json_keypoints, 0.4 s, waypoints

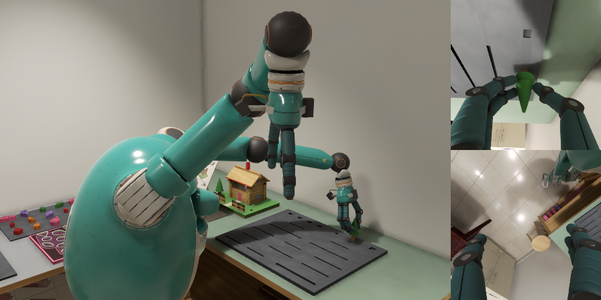R 307 -437 525, 0 0 -100, 0 100 0, 126, tips 0 -75 146, 12 74 147, -12 74 147. L 671 302 65, 22 -26 -94, 77 64 0, 23, tips 0 20 146, 12 -22 146, -12 -19 147. Base. Camera 200 -1184 789, 1 96 -28, 100 -1 0
{"right": {"points": [306.3, -436.8, 644.9, 306.6, -509.7, 524.9, 306.7, -363.6, 525.0], "thumb": [0.0, -74.9, 145.6], "index": [11.5, 73.6, 146.7], "middle": [-11.5, 73.6, 146.7]}, "left": {"points": [644.3, 334.2, 177.8, 687.4, 316.3, 65.1, 654.0, 288.7, 65.1], "thumb": [0.0, 19.8, 145.7], "index": [11.5, -22.4, 146.5], "middle": [-11.5, -18.9, 146.5]}, "base": [0.0, 0.0, 0.000]}

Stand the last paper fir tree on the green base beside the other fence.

{"right": {"points": [306.4, -436.7, 644.9, 306.7, -509.7, 524.9, 306.8, -363.6, 525.0]}, "left": {"points": [644.0, 334.2, 189.5, 684.3, 314.0, 76.9, 656.9, 291.3, 76.7], "thumb": [0.0, 14.1, 144.4], "index": [11.5, -19.0, 146.0], "middle": [-11.5, -17.9, 145.7]}, "base": [0.1, 0.0, 0.000]}
